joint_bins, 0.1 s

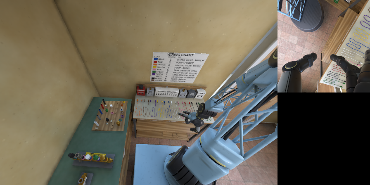R joints 48 27 14 142 -23 10 -35, 392 -226 299, 4 1 -100, 93 36 5, 42, tips 0 -34 176, 30 125 157, 0 31 178, -30 125 157. Torso joints 732. Base. Head 3 47. Camera 20 208 1103, 68 4 -73, 5 -100 0

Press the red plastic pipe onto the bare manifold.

128 128 128 128 128 128 128 70 128 128 128 128 128 128 128 128 128 128 128 128 128 149 128 128 128 128
